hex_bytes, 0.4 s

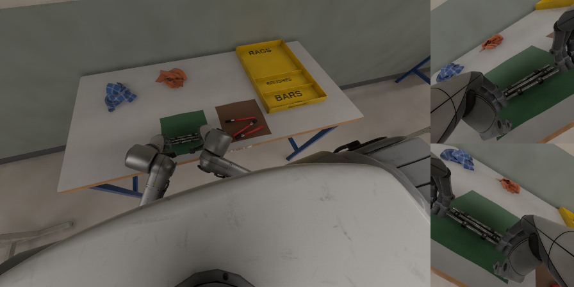R -56 620 307, -12 99 -3, -24 0 97, 19, tips 16 34 133, 24 68 135, 7 70 135, -11 73 131. L -215 622 267, 11 99 3, 24 0 -97, 23, tips 15 -31 133, 25 -70 135, 6 -71 135, -11 -72 131. Base. Camera 1463, 0 90 44, 100 0 0

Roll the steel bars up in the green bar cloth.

800801846800800800C0380080080080080080080080080080080080080680283C800800800BFC7FE7F28047FD8087F48007FF7F4800800800800800800
